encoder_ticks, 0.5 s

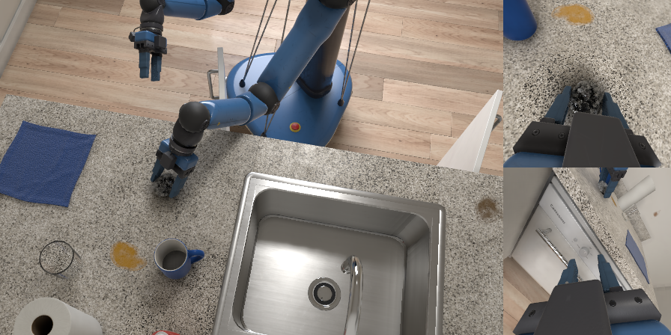R joints -8 15 117 42 -77 -94, 586 7 792, 54 74 -39, 59 0 81, 40. L joints 12 44 92 -2 -98 2, 730 356 825, 60 15 -79, 25 -97 0, 59. Torso joints 476. Camera 829 906 2058, -23 -34 -91, -83 56 0
1952,2217,3381,2529,1166,976,40,2179,2549,3090,2026,937,2074,59,476

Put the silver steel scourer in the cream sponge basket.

1953,2216,3382,2530,1166,976,40,2094,2536,3220,1844,865,2061,55,476
